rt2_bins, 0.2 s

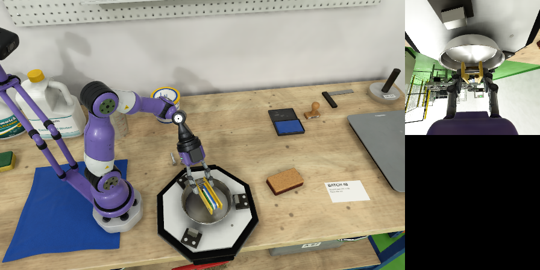R 173 -199 1028, -26 -59 -77, 91 -41 0, 35. Camera -169 -464 1729, 53 41 -74, 61 -79 0

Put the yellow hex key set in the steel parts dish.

0 128 128 125 128 128 128 255
